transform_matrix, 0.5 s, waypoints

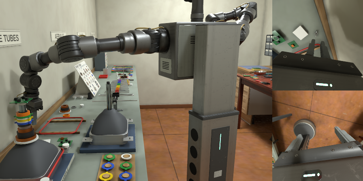R 397 -357 313, 0 -1 -100, 11 -99 1, 110. L 203 825 104, 9 7 -99, 83 55 12, 19. Base. Camera -1028 754 516, 91 -35 -23, -36 -93 -2
right matrix: 0.993 0.115 0.002 0.397 0.115 -0.993 -0.005 -0.357 0.001 0.005 -1.000 0.313; gripper: 0.110
left matrix: -0.556 0.827 0.090 0.203 0.831 0.551 0.072 0.825 0.010 0.115 -0.993 0.104; gripper: 0.019
base: 0.000 0.000 0.000

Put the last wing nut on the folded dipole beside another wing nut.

right matrix: 0.993 0.115 0.002 0.398 0.115 -0.993 -0.005 -0.357 0.001 0.005 -1.000 0.313
left matrix: -0.630 0.770 0.097 0.203 0.776 0.625 0.081 0.828 0.001 0.127 -0.992 0.018
